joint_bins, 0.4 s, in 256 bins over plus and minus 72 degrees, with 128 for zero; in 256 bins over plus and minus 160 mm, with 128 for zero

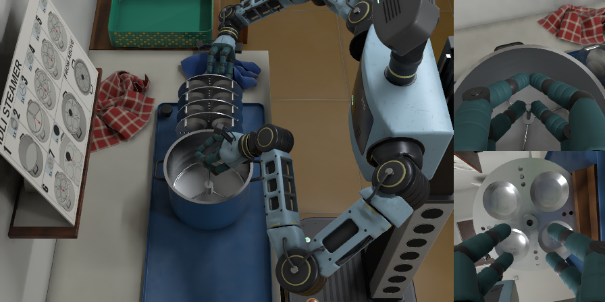R joints 44 68 -78 65 -1 81 -116, 454 -312 110, 20 98 -8, -17 -4 -98, 37, tips 19 -27 131, 19 27 131, -19 27 131, -19 -27 131. L joints 54 35 -70 129 -160 84 -26, 483 26 188, 73 -24 -64, -31 -95 0, 0, tips 19 7 130, 19 -7 130, -19 -11 132, -19 9 132. Torso joints 703. Base. Camera 435 930 1503, 0 -57 -82, -100 0 0

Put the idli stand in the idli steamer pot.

128 128 128 128 128 128 128 87 128 128 128 128 128 128 128 128 128 128 128 128 126 129 126 127 125 125 129 0 128 128 128 128 128 128 128 128 128 128 128 128 128 128 128 128
